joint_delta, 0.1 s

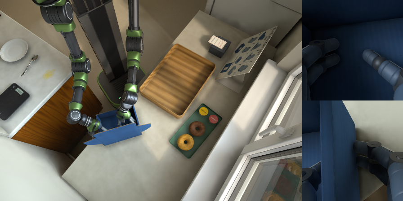R joints 35 8 87 58 -82 60, 587 -409 827, 58 -3 -81, -28 -95 -17, 5, tips 0 -13 143, 12 8 144, -12 10 144. L joints -39 32 52 37 -48 68, 632 -241 822, 62 -20 -76, -45 -89 -13, 32, tips 0 23 144, 12 -27 147, -12 -25 145. Torso joints 630. Base. Camera 999 -258 2120, -32 18 -93, 56 83 -3

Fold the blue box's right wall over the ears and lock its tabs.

R467469551425550481495t500505498i500495497m500493497 L501503480505505493506t500505502i500500500m500498501 B500500500
